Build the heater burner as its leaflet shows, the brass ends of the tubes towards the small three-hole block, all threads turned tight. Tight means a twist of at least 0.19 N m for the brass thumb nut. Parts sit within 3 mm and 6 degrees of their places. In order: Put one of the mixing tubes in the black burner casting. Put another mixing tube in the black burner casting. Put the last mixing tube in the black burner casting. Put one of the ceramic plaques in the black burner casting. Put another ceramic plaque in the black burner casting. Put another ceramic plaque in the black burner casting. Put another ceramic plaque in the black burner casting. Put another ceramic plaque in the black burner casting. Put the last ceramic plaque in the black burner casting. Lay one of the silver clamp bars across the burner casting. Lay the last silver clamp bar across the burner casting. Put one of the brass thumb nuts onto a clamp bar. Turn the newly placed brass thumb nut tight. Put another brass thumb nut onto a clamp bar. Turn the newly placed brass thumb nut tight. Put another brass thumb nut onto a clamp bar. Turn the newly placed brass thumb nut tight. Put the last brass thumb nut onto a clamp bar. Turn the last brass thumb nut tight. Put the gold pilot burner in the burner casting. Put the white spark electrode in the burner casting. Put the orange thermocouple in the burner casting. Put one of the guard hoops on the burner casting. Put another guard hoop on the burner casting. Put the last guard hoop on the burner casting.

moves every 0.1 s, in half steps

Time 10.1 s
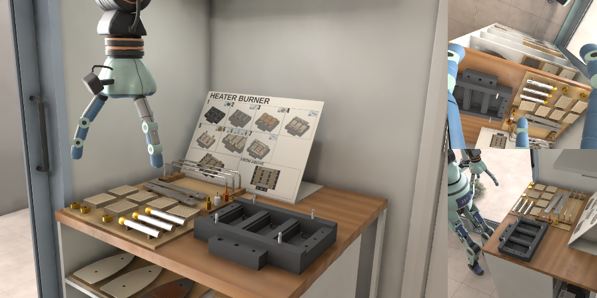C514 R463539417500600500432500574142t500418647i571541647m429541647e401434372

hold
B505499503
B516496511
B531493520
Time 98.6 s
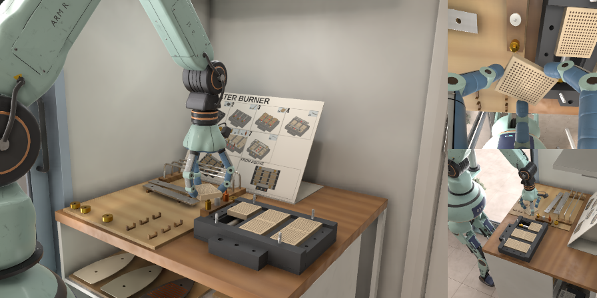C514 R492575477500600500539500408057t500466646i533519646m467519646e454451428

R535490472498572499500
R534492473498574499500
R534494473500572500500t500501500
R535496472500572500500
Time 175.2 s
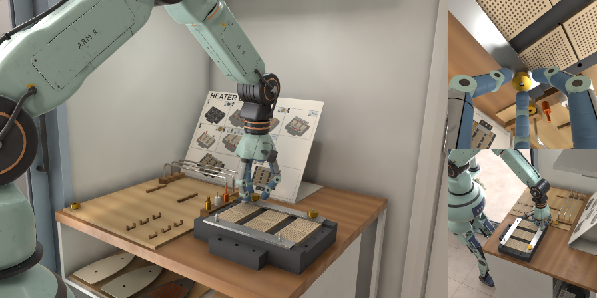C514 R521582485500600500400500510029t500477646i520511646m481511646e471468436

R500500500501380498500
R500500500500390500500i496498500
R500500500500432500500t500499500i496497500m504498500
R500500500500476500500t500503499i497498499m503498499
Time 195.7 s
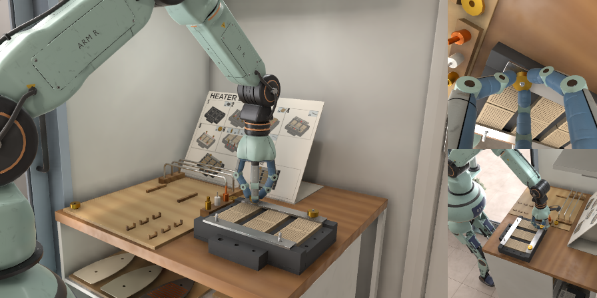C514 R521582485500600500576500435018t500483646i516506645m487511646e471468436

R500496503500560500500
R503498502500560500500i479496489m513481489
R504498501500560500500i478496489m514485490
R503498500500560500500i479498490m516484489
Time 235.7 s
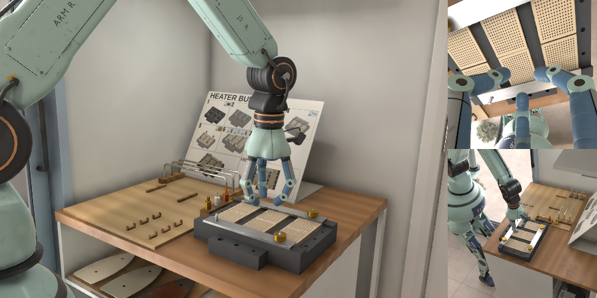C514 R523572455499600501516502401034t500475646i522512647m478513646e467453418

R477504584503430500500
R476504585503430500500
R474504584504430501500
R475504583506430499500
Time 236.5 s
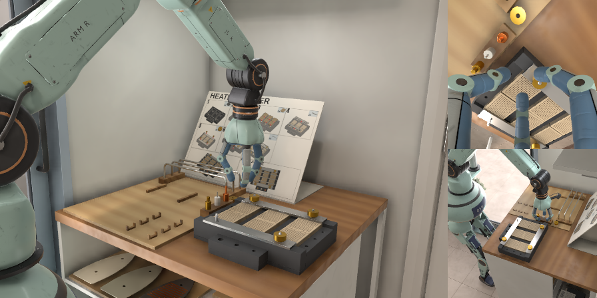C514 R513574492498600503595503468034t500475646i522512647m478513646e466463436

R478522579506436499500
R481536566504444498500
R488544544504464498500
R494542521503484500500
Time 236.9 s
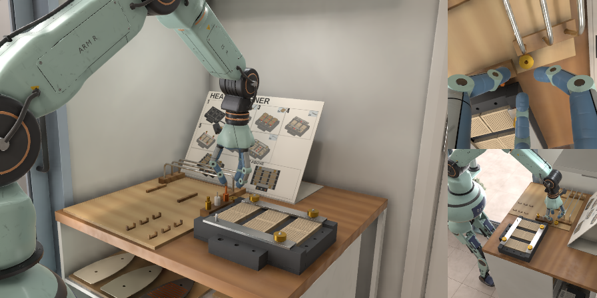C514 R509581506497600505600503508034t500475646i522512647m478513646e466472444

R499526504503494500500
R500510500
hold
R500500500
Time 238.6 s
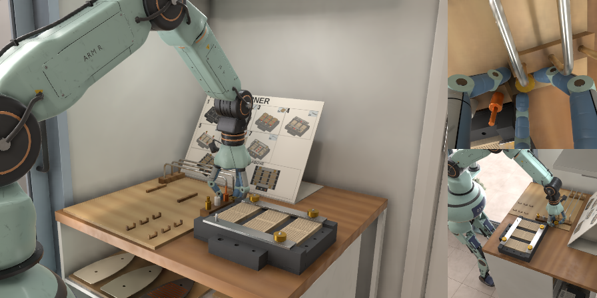C514 R508593508501600506599499510034t500475646i521513646m478513646e467477448

Ri497498500m503498500
Rt500503499i495496498m505497498
Rt500507497i490494495m509495496
Ri490494496m509495497
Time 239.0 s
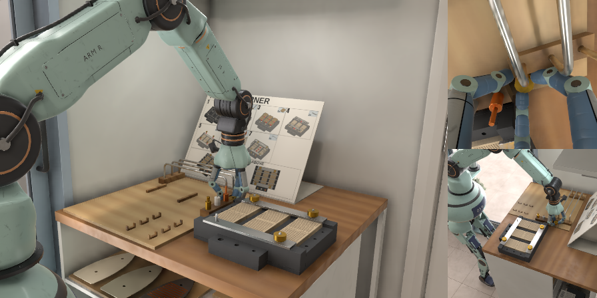C514 R508593508501600506599499510023t500480645i516509645m483510645e467477448

Rt500504499i494497498m506497498
hold
hold
R498474499
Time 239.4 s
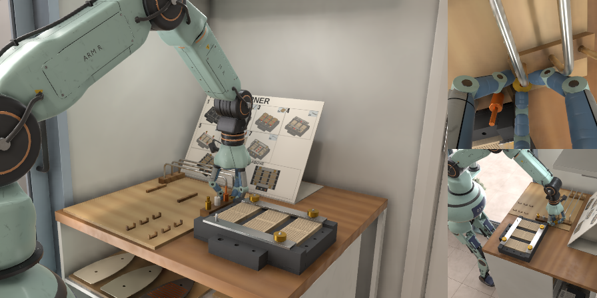C514 R508593508501600506599499510020t500481645i515508645m484508645e467477448

R500446497500496500500
R499424492500486497500
R496420482498472499500
R496436473497454498500
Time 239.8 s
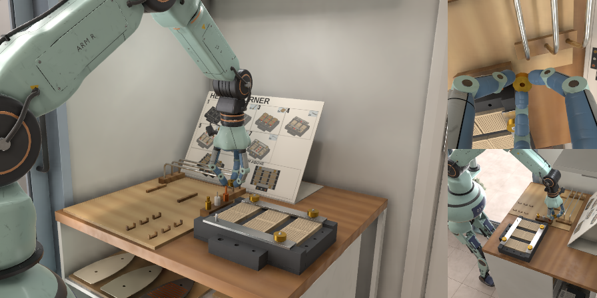C514 R508578506501600506598498522020t500481645i515508645m484508645e464469443

R495458468497438498500t500504498i494498497m507498497
R495480465497430498500i492497497m508497497
R494494462497430498500t500505498m509497496
R494498462497428498500i492496496m509496496
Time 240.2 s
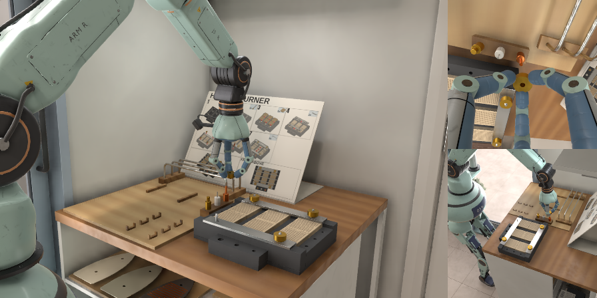C514 R507573498501600504575496566020t500482645i515508645m484509645e462462438

R494498462497428498500
R493500461495428496500i491496496
R491500463497428498500i491497496
R493500464496428499500
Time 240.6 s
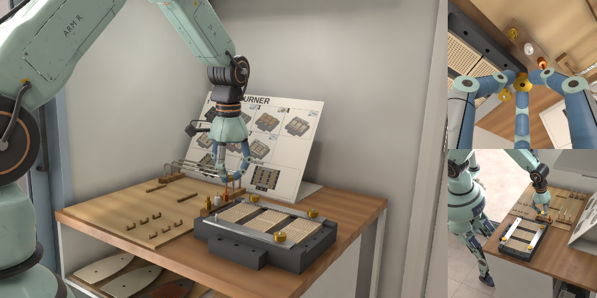C514 R505572490501600503530497595020t500482645i515508645m484509645e460458434

R494498462496428499500
R494498462496426499500
R494498462496426499500
R494500462496428499500
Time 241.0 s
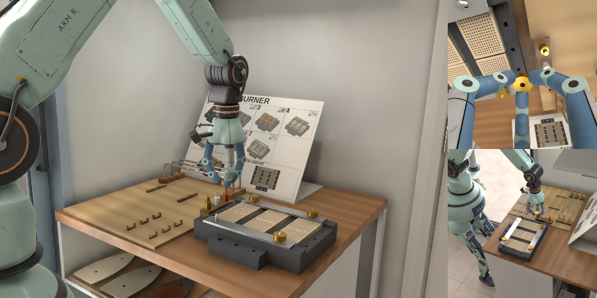C514 R504572482501600501475500597020t500482645i515508645m484509645e459455430

R493500464497428500500
R494498462497428500500
R493498461496428502500
R491498463496428502500
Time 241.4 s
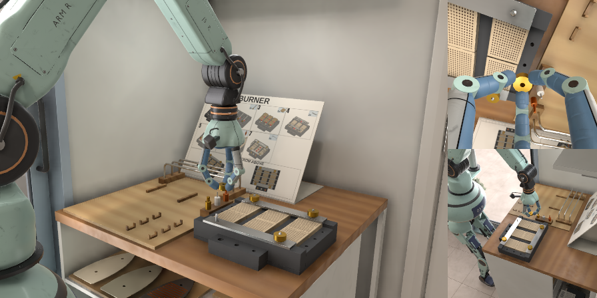C514 R502572473501600499429501570020t500482645i515508645m484509645e458452426

R493500464496428502500
R496500463497428500500
R494500462497428500500
R493500461496428502500
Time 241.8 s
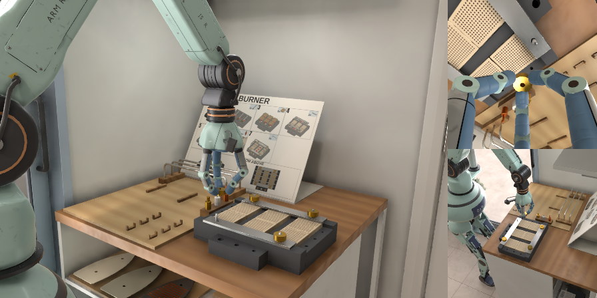C514 R501572465501600497403502523020t500482645i515508645m484509645e456449422

R493500464496430502500
R495504465496432502500
R495508468498438503500
R494518475498452503500
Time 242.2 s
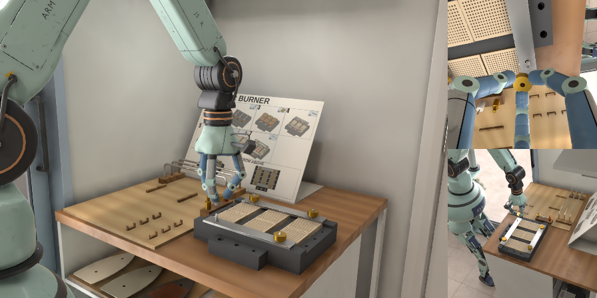C514 R499573457501600495404500472020t500482645i515508645m484509645e455447419

R498526483499468502500
R499520492499484502500t500502499i493499497m508498497
Rt500501500i494499498m506499498
hold
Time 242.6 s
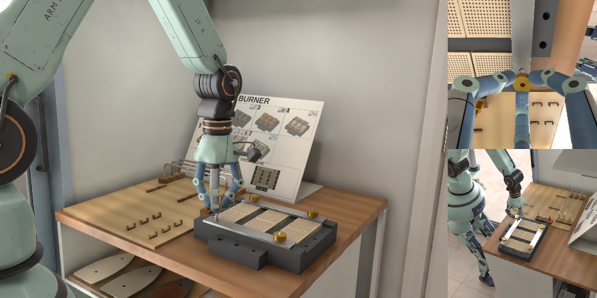C514 R499577455501600495409498458020t500482645i515509645m484509645e457448420

R500500500500500500500i494499498
R500500500m506498497
hold
R500502500502500497500
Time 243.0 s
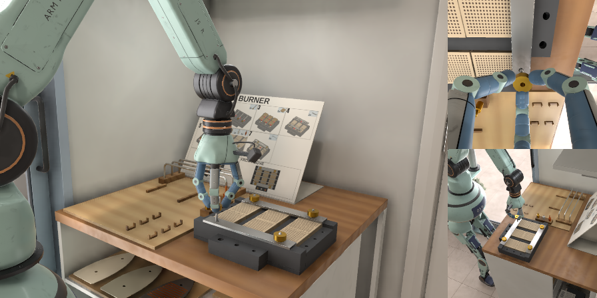C514 R499577455501600495409498458020t500481645i515509645m484509645e457448420

R501506498507498495500
R501506498
R500508500
R500510503
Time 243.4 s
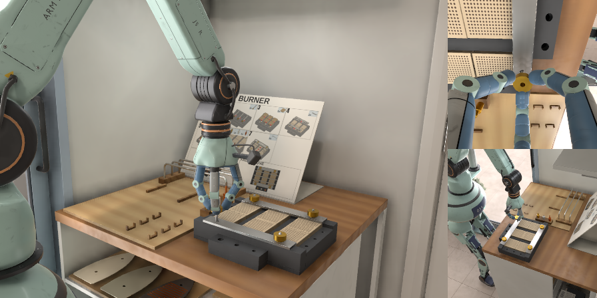C514 R499578455503600498410501457020t500481645i515509645m484509645e457448420

R500512500
R500508500
hold
R500500500
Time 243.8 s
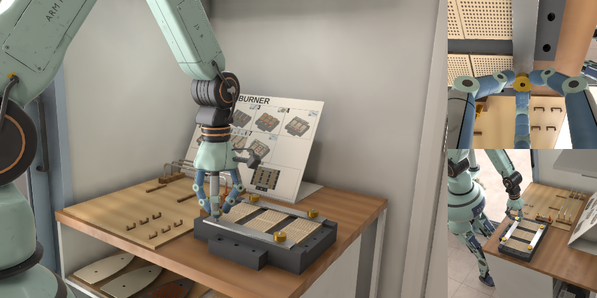C514 R499580455503600498410501457020t500481645i515509645m484509645e457449421

hold
R500502500
R500508500
R500514500500508500500
R500510500500550500500
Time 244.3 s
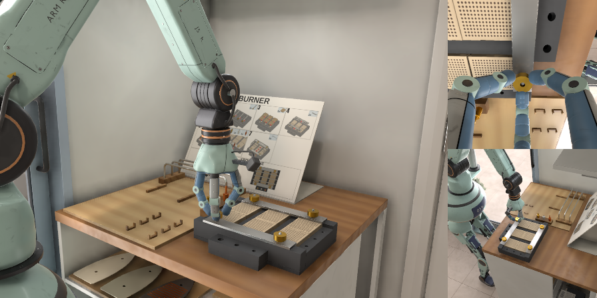C514 R499582455503600497409501459020t500481645i515509645m484509645e458450421

R500504500500592500500
R500502500500614500500t500502499i492498497m506497498
R500502500500616500500t500503498i491498496m507497497
R500502500500618500500t500504498i489498495m508496496
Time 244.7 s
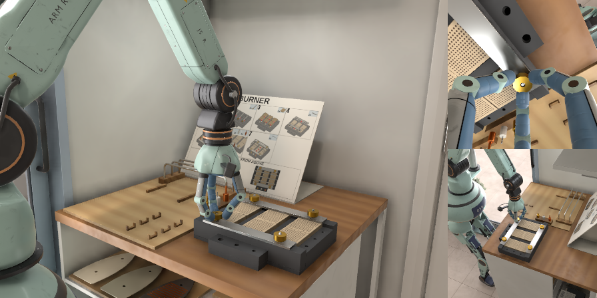C514 R499582455500600497406502534020t500482645i516508645m485509645e459450422

R500502500500618500500
R502500501500616500500i490498496
R502500501500616500500
R500500500500618500500
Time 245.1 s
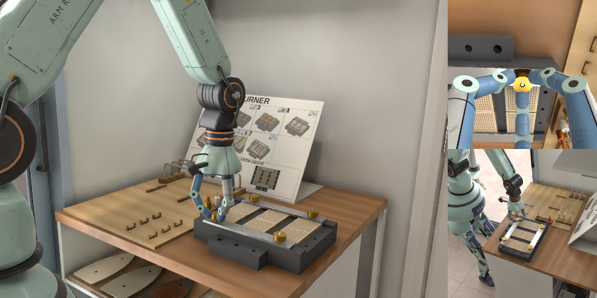C514 R499582455498600497467502594019t500482645i515508645m485509644e460451422

R501500498500616500500
R501500498500614500500
R500500500502616501500
R500500500502618501500m507496497
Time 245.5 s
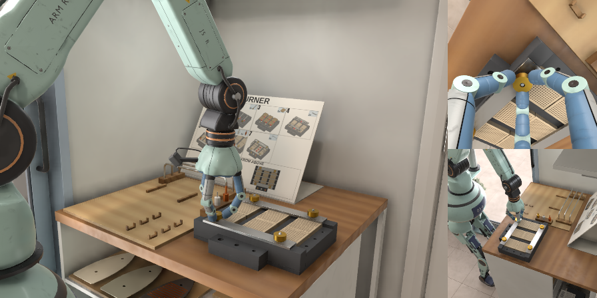C514 R499582455497600500552501585020t500482645i515508645m485509644e460450421

R500500500500616500500
R500500500500618500500
R500500500500618500500i489499496
R500500500500616500500i490499496
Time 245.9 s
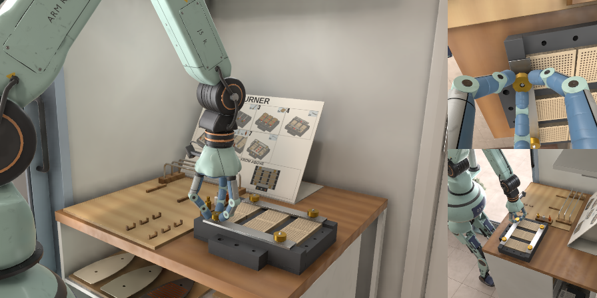C514 R499582455498600503599501515020t500482645i515508645m484509645e460450420

R500500500500618500500
R500500500500618500500
R500500500500616500500m508497497
R500500500502614501500
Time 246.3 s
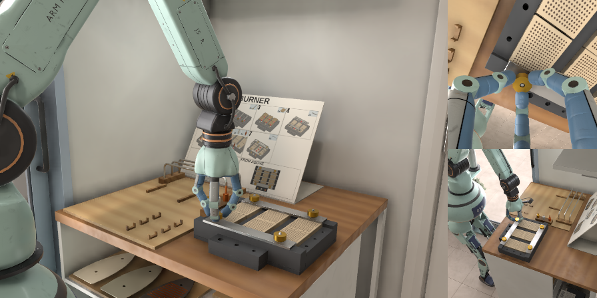C514 R499582455501600503574501433020t500482645i515509645m484509645e459449420

R500500500500618500500
R500500500500616500500
R500500500500618500500t500503499i493499497m506497497
R500500500500618500500t500501500i497499499m502499499
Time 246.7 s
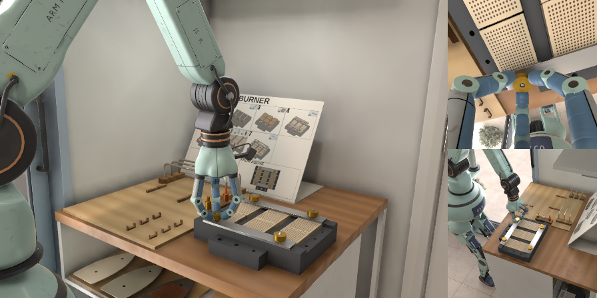C514 R499582455503600502496502400020t500482645i515509645m484509645e458449420

R500500500500602500500t500499500i501501500m499500500
R500500500497520500500t500499500m499501500
R499500502497432500500
R499500502497390500500
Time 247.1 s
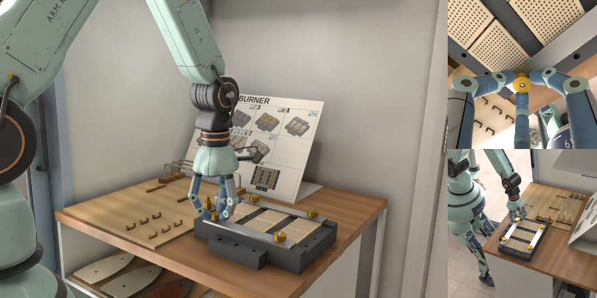C514 R499582455503600500479500402023t500480645i516510645m482510645e458449421

R500498500497382500500
R500498500496382502500
R500498500496384502500i500498500m501499500
R500500500497384500500i500499500
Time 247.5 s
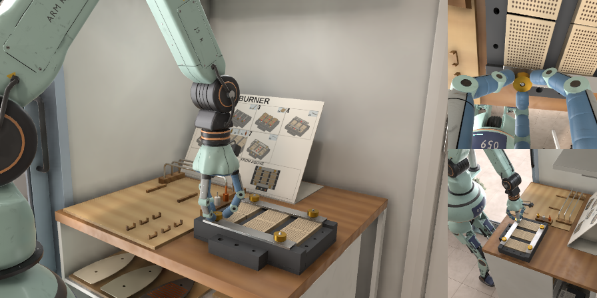C514 R499581455502600499562498422023t500480645i516510645m482510645e458449421

R500500500497382500500
R500500500497382500500
R502500501499382502500
R502500501499384502500
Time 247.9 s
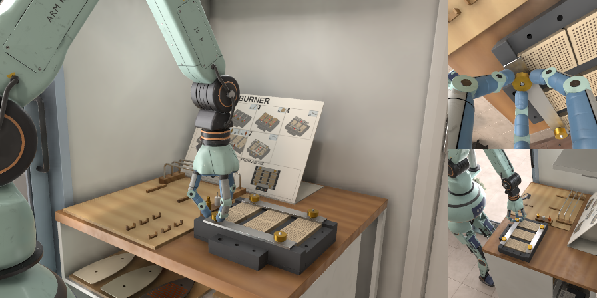C514 R499581455502600500600498499023t500480645i517510645m482509645e458449421

R500500500497382500500
R500500500497382500500
R500500500497382500500
R501500498497384500500
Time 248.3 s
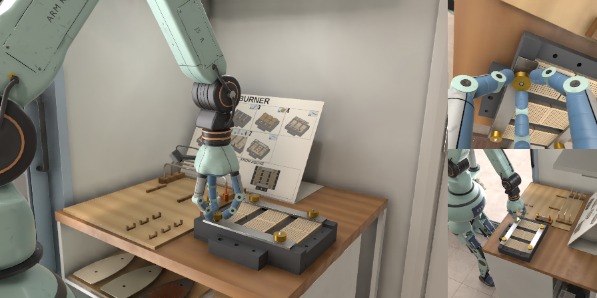C514 R499581455502600500564499577023t500480645i517510645m483509645e458449421

R500500500497382500500
R500500500499382502500
R500500500499382502500
R500500500499382502500
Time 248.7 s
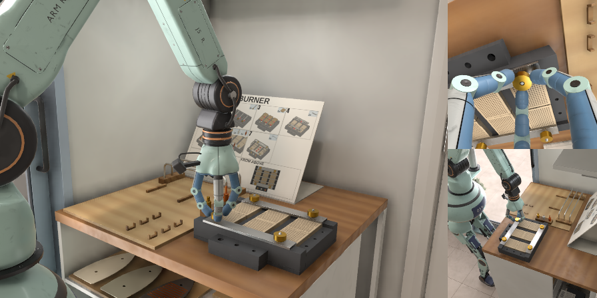C514 R499581455501600500481500598023t500480645i517510646m483509645e459449421

R500500500497382500500
R500500500498384499500
R500500500500382500500
R500500500500384500500
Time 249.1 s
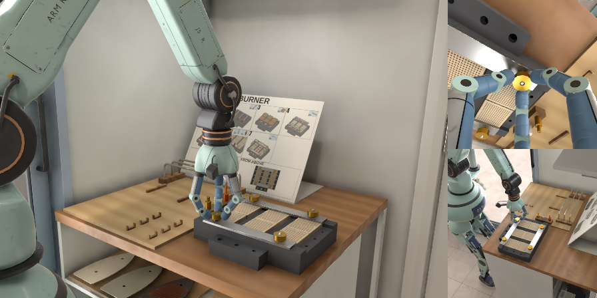C514 R499581455501600500412501548023t500480645i517510646m483509645e459449421

R501500498500382500500t500497501i502501501m502500501
R500500500499384502500
R500500500499390502500t500499501i499499500m500501500
R500500500500432500500t500505499i494496498m504498498
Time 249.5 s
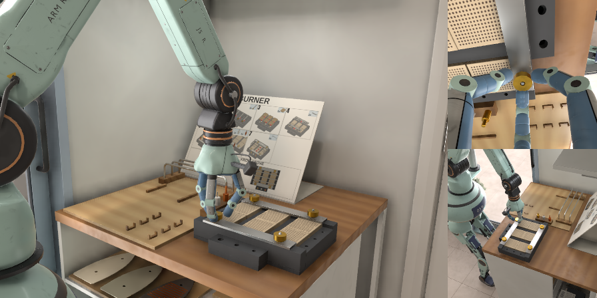C514 R499581455500600500407500464025t500478646i518511646m484509646e459450421

Rt500509497i490494495m508495495
R500500500500496500500t500508497i490494495m509495495
Rt500507498m509495496
Rt500506498i491495496
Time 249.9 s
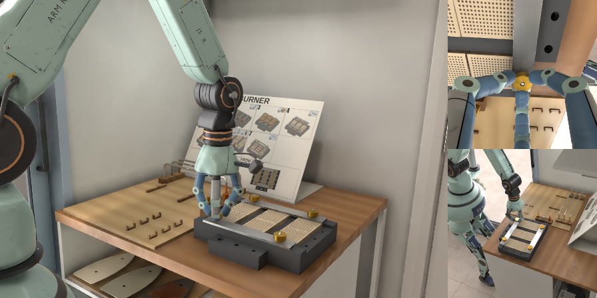C514 R499582455500600500411500454019t500482645i515509645m485508645e459450421

R500498500500508500500
R500500500500550500500m509496496
R502500501500594500500
R501500498500616500500
